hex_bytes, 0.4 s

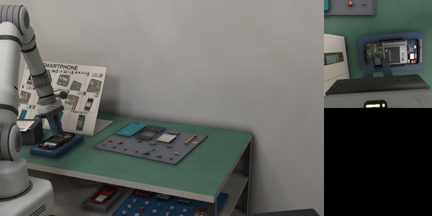R -429 689 1793, 24 97 -10, -37 0 -93, 24. Base. Camera 1539, 0 31 95, 100 1 0

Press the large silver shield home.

8218007FF8048007F2C92800800800
